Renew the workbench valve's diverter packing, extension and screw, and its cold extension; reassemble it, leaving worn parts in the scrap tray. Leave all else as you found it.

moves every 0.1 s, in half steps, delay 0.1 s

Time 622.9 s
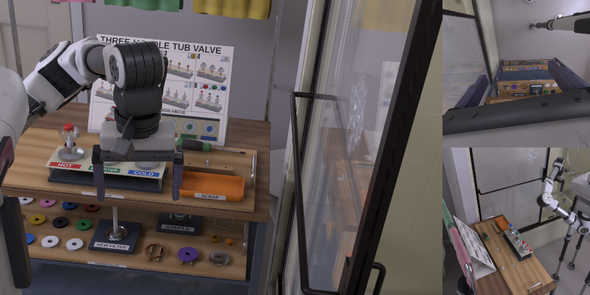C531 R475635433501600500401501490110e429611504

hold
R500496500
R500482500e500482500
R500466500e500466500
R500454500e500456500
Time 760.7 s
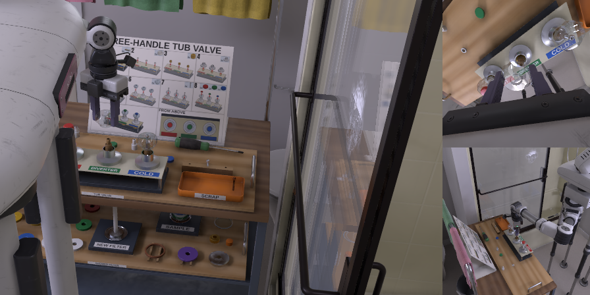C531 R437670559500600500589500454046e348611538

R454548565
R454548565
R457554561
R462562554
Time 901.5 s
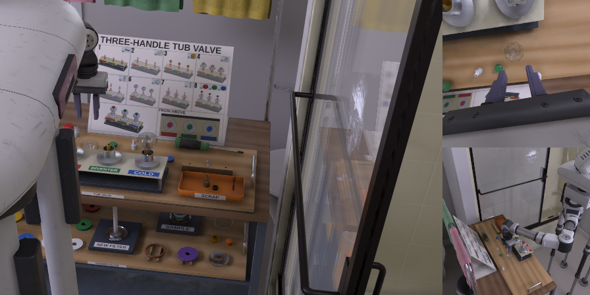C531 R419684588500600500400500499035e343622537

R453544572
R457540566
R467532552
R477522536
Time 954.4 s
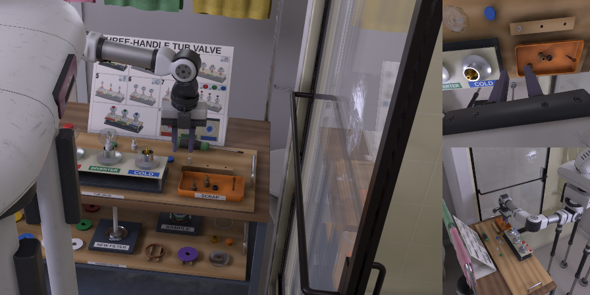C531 R484685556500600500600500505030e393618554

R432522576
R432524574
R432524574
R433522573502500499503
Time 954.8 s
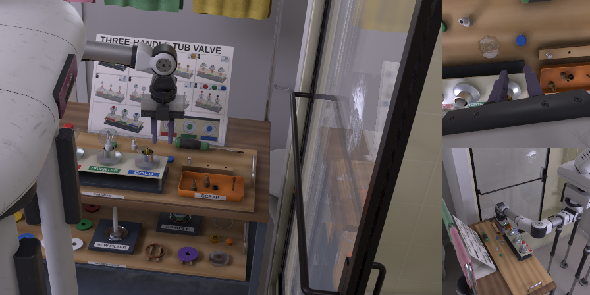C531 R471689570500600500600500505030e384620553

R433522573
R434522570
R439520566
R454516552
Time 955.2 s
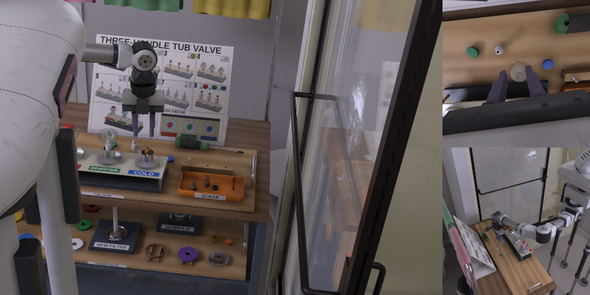C531 R457694586500600500600500505033e374623552

R468512536
R483506520
hold
hold
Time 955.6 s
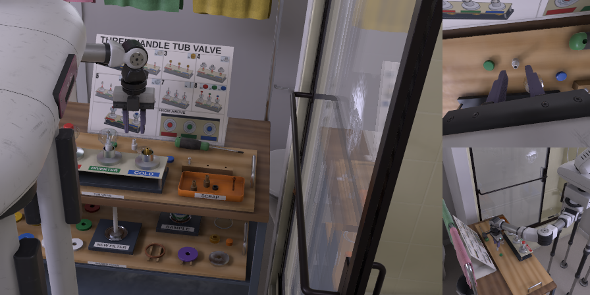C531 R451696592500600500600500505033e371625551

hold
hold
R500516500
R500534500
R500544500
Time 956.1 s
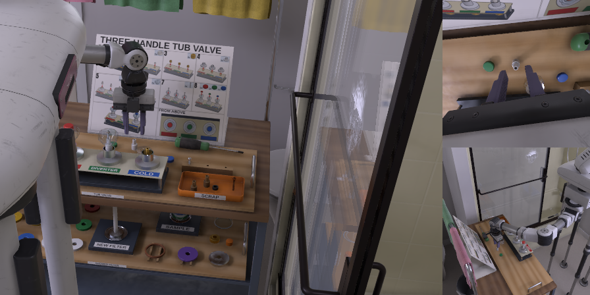C531 R451698592500600500600500505033e371626551

R500542500
R500538500
R500528500
R500516500
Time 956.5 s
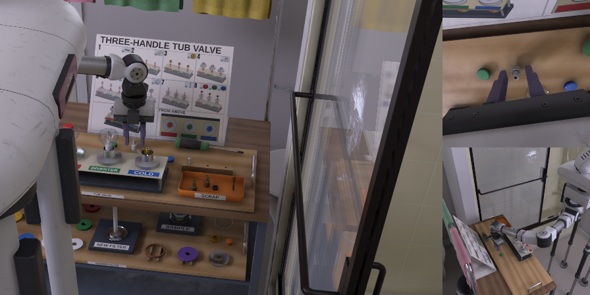C531 R451707592500600500600500505033e371630552

hold
hold
R500500500500500500479
hold
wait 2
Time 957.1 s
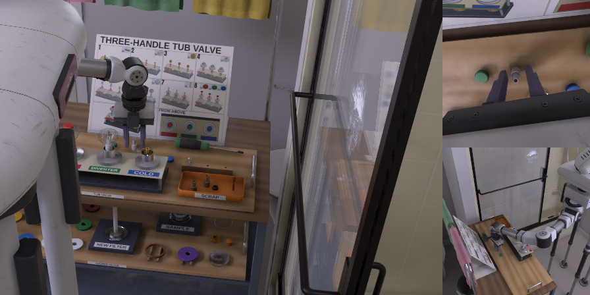C531 R451708592500600500600500505033e371631552

hold
hold
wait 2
R500474496
R503450487
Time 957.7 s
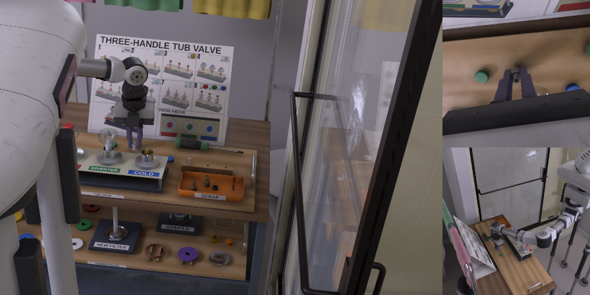C531 R451708592500600500600500505016e371631552

R513436467
R521434443e496468495
R526438427e496472495
R531446418e503468496
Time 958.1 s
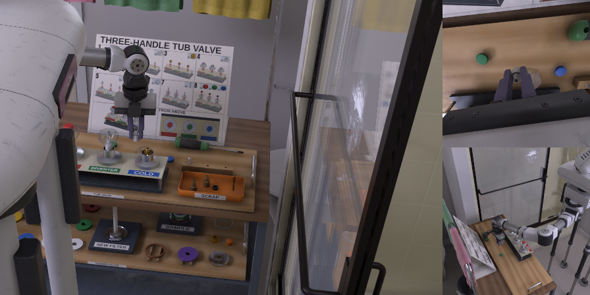C531 R454696585500600501600500505016e370625551

R531450413e507466496
R533452413
R530454416498500501500
R529456423
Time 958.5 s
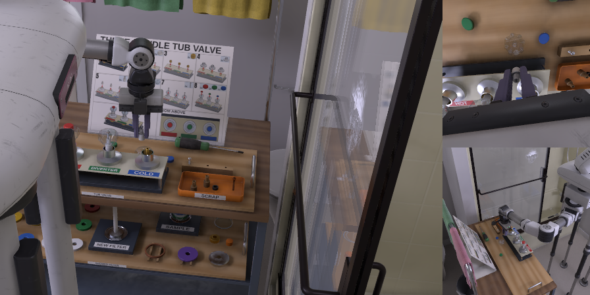C531 R460684567501600501600499505016e370618550

R522464440
R515476459
R507488479
hold
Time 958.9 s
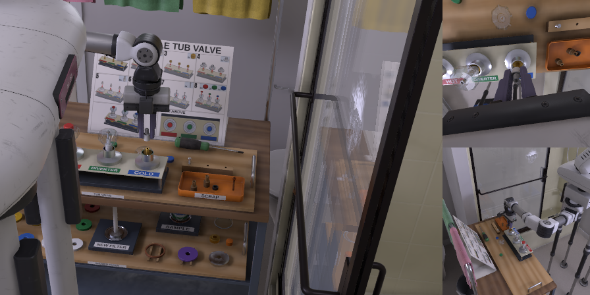C531 R465676554500600501600500505016e374612549

R500500500
hold
hold
R501504502
R501508502
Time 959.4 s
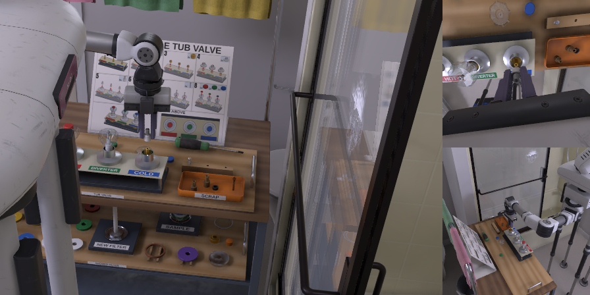C531 R465676553500600500600500505016e374612549

R500510500
R500512500
R498512501
R500512500
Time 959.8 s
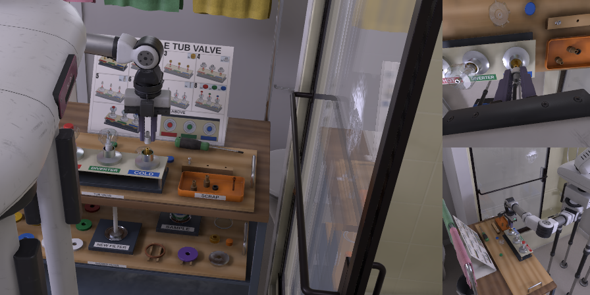C531 R465678553500600500600500505016e374613550

R500510500
R500510500
R500512500
R500512500
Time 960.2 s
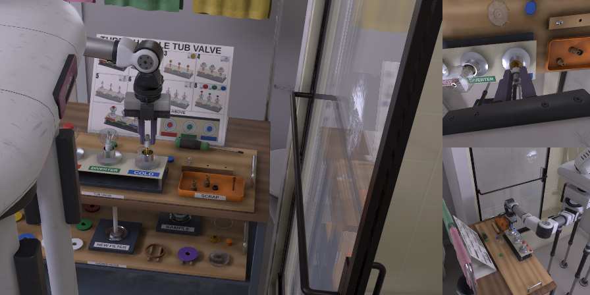C531 R465681553500600500600500505016e374614550

R500512500
R500512500
R500512500
R500510500
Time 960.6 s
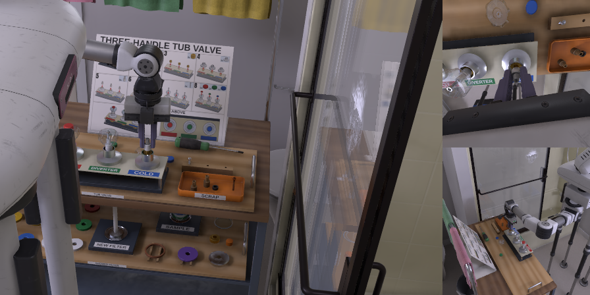C531 R465683553500600500600500505016e374615550

R500510500
R500512500
R500512500
R500510500
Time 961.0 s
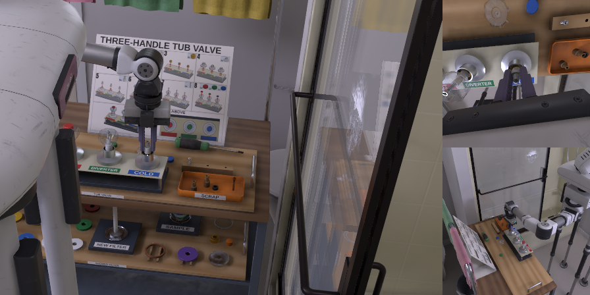C531 R465686553500600500600500505016e374616551

R500506500
hold
hold
R500500500
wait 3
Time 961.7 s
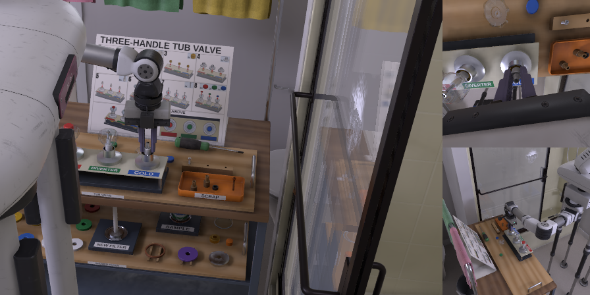C531 R465686553500600500600500505016e375617551

R500500500500500500510
hold
hold
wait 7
R500478500
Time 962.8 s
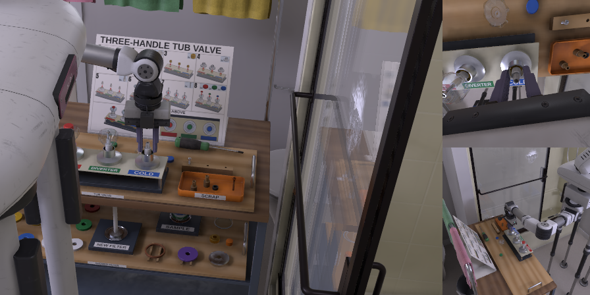C531 R465686553500600500600500505026e375617551

R500452500
R498426505500500500503
R496418515500500500516
R492460538
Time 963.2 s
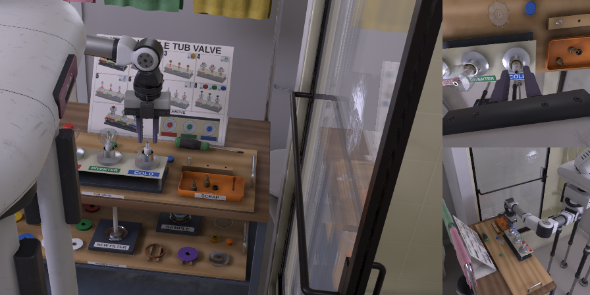C531 R465677553500600500600500505026e374612549

R487518560498500501528
R484562568
R485580565500502500513
R486584558
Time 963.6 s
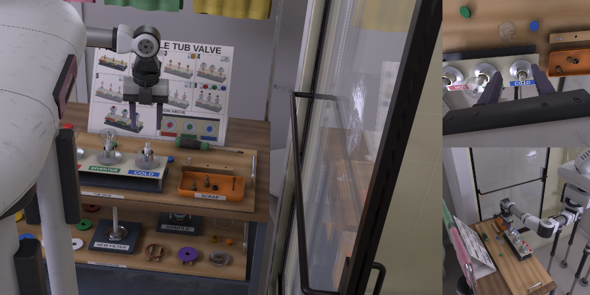C531 R463677564500600499600500505054e373613550

R488578553502500499505
R490562543
R494542529
R497522513
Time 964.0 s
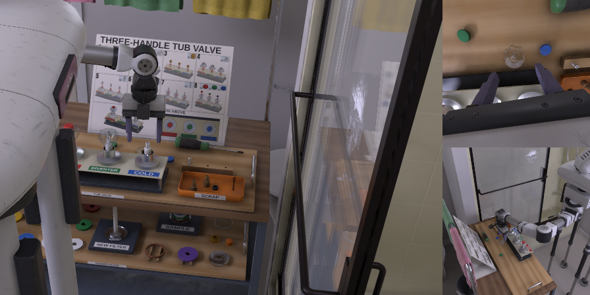C531 R460694576500600500600500504068e373622551

hold
R498500501
hold
hold
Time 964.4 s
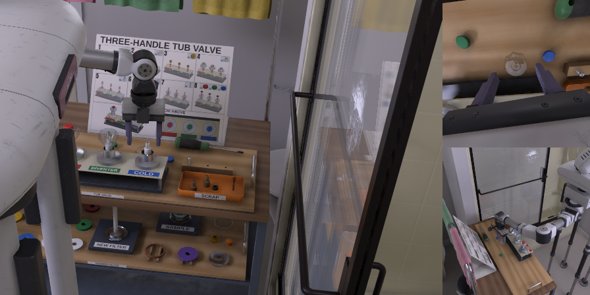C531 R460697577500600500600500504068e373624552

hold
R501514502
R501530502
R501540502
